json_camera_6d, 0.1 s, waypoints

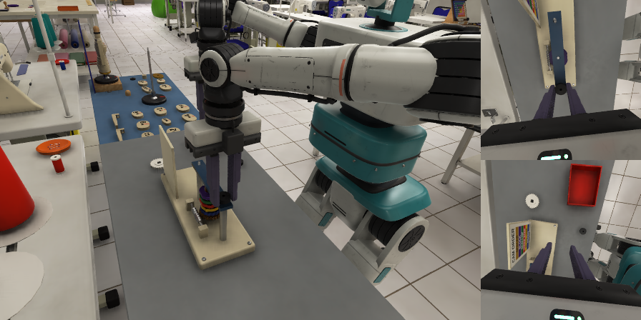R -73 -108 804, -3 84 53, 90 -21 38, 47. L -34 72 602, -3 85 53, 87 -24 43, 28. Base. Camera 532, 4 -84 -54
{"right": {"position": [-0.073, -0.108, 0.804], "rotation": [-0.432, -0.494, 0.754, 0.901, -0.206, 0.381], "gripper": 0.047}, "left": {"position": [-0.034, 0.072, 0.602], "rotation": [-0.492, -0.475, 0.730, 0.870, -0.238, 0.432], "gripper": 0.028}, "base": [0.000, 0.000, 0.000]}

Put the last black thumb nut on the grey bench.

{"right": {"position": [-0.073, -0.108, 0.805], "rotation": [-0.432, -0.494, 0.755, 0.901, -0.206, 0.381], "gripper": 0.047}, "left": {"position": [-0.034, 0.071, 0.602], "rotation": [-0.438, -0.488, 0.755, 0.899, -0.208, 0.387], "gripper": 0.040}, "base": [0.000, 0.000, 0.000]}
